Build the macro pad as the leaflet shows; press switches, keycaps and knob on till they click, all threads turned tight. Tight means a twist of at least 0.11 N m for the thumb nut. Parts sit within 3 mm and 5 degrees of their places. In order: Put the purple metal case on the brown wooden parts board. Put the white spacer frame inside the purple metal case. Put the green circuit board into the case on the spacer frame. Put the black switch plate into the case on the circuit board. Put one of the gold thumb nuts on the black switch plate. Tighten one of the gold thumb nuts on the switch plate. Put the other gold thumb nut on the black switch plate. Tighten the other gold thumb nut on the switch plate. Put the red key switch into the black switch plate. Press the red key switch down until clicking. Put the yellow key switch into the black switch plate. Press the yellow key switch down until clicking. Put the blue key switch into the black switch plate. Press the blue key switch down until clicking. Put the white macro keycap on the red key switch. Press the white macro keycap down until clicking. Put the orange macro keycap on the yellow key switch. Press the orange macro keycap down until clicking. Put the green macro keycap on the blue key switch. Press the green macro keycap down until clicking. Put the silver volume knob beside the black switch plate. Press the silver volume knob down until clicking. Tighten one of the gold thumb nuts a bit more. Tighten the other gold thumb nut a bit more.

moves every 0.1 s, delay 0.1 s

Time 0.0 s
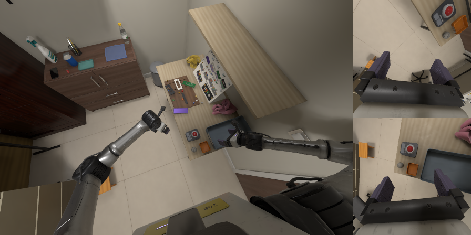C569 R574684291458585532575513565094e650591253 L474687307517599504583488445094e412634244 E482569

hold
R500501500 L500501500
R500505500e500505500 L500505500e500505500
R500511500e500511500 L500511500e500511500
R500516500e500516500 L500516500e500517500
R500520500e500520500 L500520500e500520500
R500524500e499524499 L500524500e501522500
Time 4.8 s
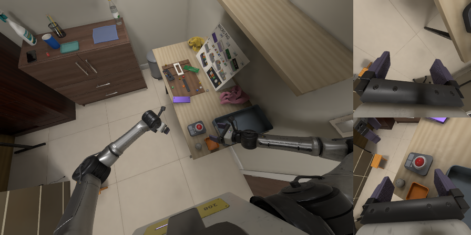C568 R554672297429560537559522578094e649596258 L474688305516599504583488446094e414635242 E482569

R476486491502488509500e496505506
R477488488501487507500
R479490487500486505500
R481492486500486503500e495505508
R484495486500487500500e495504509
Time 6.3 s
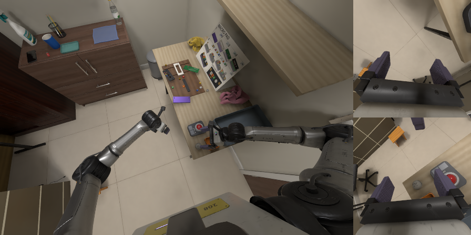C568 R535668285425566497511517598094e641602270 L474688306516599504583488446094e414635242 E482569

R501504510506501493500e496500507
R501503510506502494500e497500506
R501502509505502495500e497500505
R501501509504502496500e498500504
R501501508504502497500e498500503
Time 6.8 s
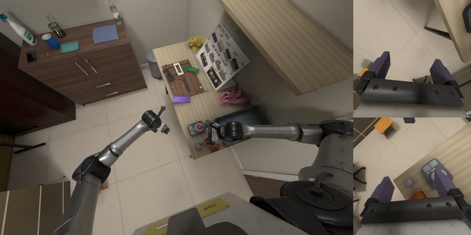C568 R536670290434574506514505599094e639601274 L474688305516599504583488446094e414634242 E482569

R501500506503501497500
R501500504
R500500502501500500500
hold
hold
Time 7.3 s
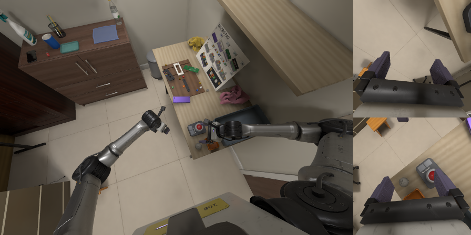C568 R536670293436577510516500599094e639601275 L474688306516599504583488446094e414634242 E482569

hold
L495498495502500499500
L488496488504501498500
L479494479506502497500
L473492473507502496500
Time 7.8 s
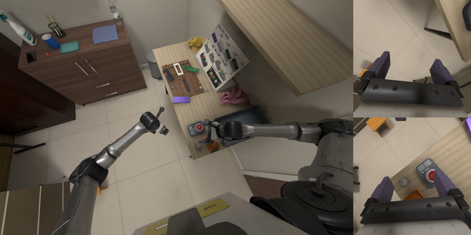C568 R536670293436576510516500599094e639601275 L472687303518598507583489445094e410635239 E482569

L468489468509503495500
L465488465510503495500
L464488464511503494500
L465488464511503494500
L464488463511503494500
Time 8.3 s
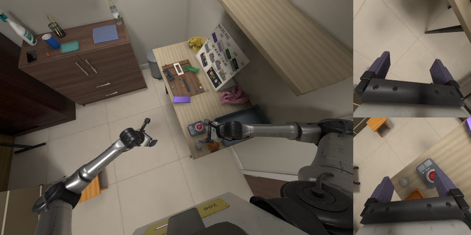C568 R536670293436576510516500599094e639601275 L455681286527594523579492440094e389630215 E482569

L464487464511503494500
L464487463511503494500
L464487464510503494500
L467489466510503495500
L471490471509503496500
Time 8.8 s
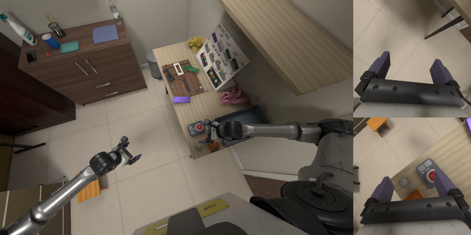C568 R536670293436576510516500599094e639601275 L436674266538584539575496434094e371612186 E482569

L479492478507502496500
L485494486504501497500
L493497493
L498500498501500500500
hold
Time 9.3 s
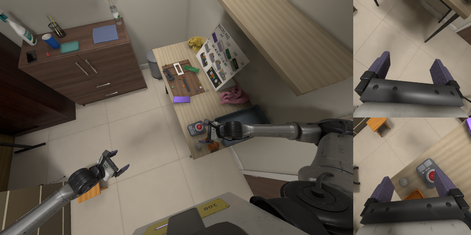C568 R536670293436576510516500599094e639601275 L426670256544577547573500431094e366596174 E482569

L500501500500500500500
hold
hold
hold
B500500496
B500500490
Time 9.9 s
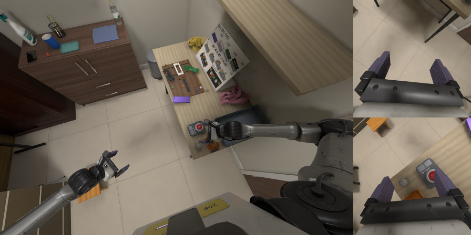C568 R536670293436576510516500599094e639601275 L426671255544577547573500432094e366596174 E482569

B500500483
B500500476
B500500469
B500500462
B500500456
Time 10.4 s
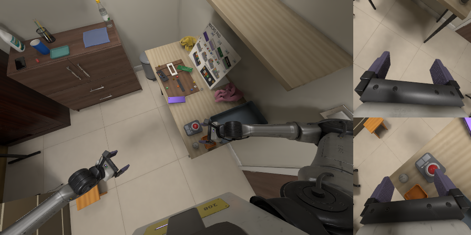C569 R538670293436576512518500598094e640601273 L427670258545577546571500430094e365596178 E482569

B500500449
B500500444
B500500439
B500500434
B500500430
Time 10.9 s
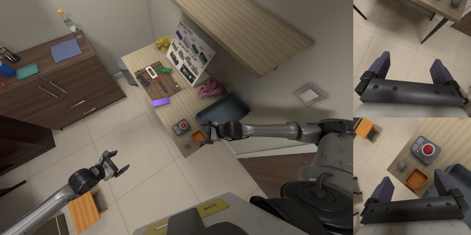C569 R539670290437576512518500598094e642602269 L428671256545577546571500430094e366596176 E482569

B500500426
B500500422
B500500420
B500500418
B500500416
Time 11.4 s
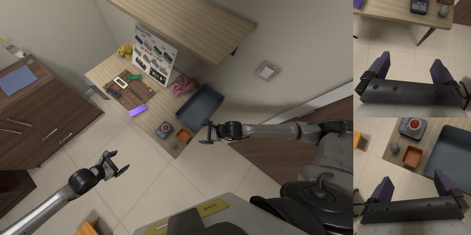C569 R539667290437576512519500598094e641599269 L427668256545577545571500429094e365593177 E482569

B500500415
B500500414
B500500414
B500500416
B500500418
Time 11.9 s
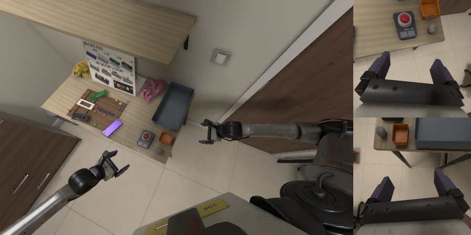C569 R542669292437576513521500598094e644601269 L430670260546577545569500428094e367595181 E482569

B500500419
B500500422
B500500426
B500500430
B500500433
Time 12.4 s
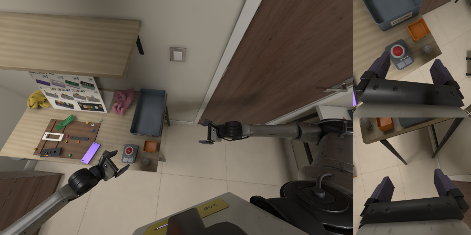C569 R538670289437576512519500598094e640602268 L427671256545577545571500429094e364597176 E482569

B500500438
B500500443
B500500449
B500500455
B500500462
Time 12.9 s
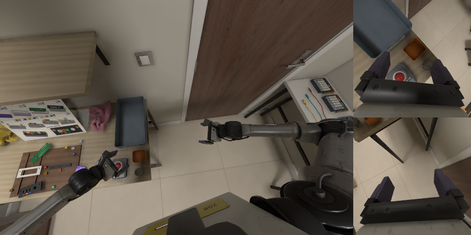C569 R539669289436576511517500599094e642601270 L429670253544577546572500431094e368596172 E482569

B500500468
B500500475
B500500482
B500500489
hold
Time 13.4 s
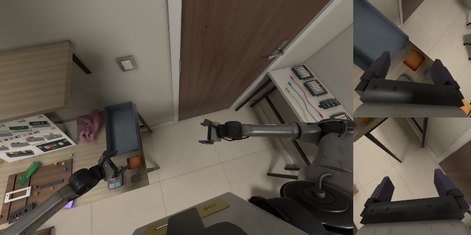C569 R537668290436576511517500599094e640600271 L427669253544577547572500431094e366595172 E482569

B500503500
B500509501
B501515500
B501521500
B501527500
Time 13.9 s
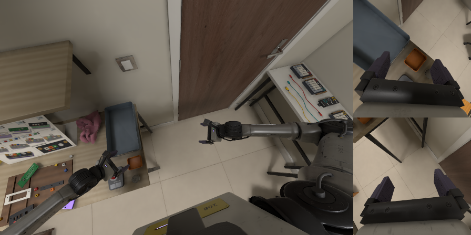C569 R534671290436576511517500599094e637603271 L424672254544577546572500431094e363597173 E482569

B501532499
B502537499
B502542500
B501547500
B502552500
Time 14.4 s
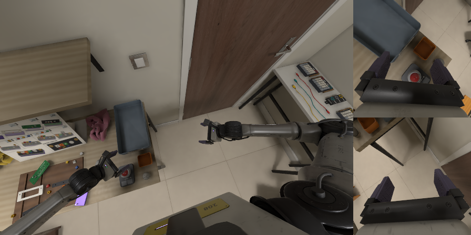C568 R535667295436576511517500599094e637598276 L424667259544577547572500431094e363593178 E482569

B503556500
B502559500
B502563499
B503566499
B503569499
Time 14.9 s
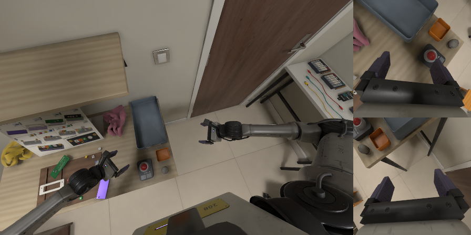C569 R534667289436576511516500599094e637599271 L424668253544577547573500431094e364593172 E482569

B503570500
B503572500
B502574500
B502575499
B503575499
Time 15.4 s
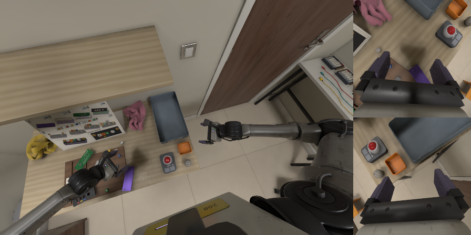C569 R532667289436576511517500598094e634599269 L421668253545577546572500430094e360594173 E482569

B503574500
B503574500
B503573500
B502571499
B502569499
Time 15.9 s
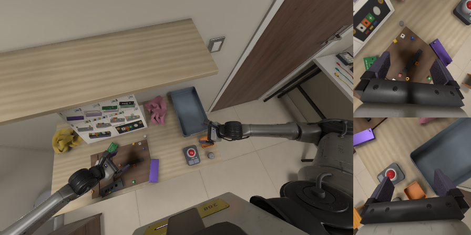C569 R535669289436576511517500599094e638600271 L425670253544577547572500431094e364595172 E482569

B503567500
B502564500
B502560500
B502557499
B502553500
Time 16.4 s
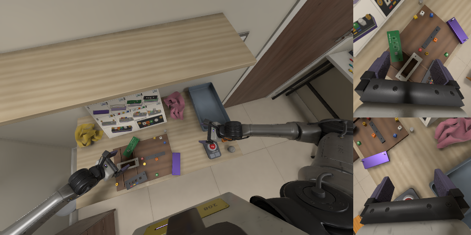C569 R535669290436576511517500598094e638600271 L424669255545577546572500430094e363595175 E482569

B502548500
B501544500
B501539499
B501534500
B501528500
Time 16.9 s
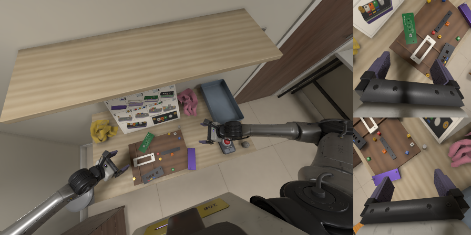C569 R532673290436576511517500598094e635605271 L422674255545577546572500430094e361599175 E482569

B501522500
B501516500
B500510500
B500505500
hold
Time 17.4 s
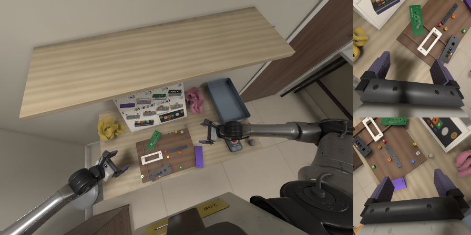C569 R533668290436576511517500598094e636600271 L422669255545577546572500431094e362594174 E482569

hold
hold
hold
hold
hold
